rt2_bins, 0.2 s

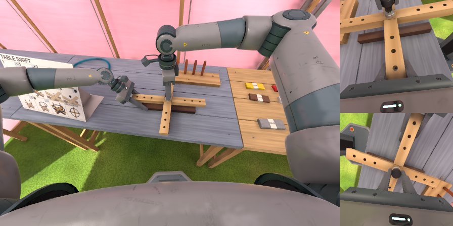R 544 -9 130, 0 0 -100, 100 6 0, 34. L 562 122 22, -8 -64 -76, -99 14 0, 40. Base. Camera 126 -1 578, 56 -2 -83, -4 -100 0

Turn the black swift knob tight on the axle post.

0 128 128 128 128 128 47 255 128 128 128 128 128 128 255 128 128 128
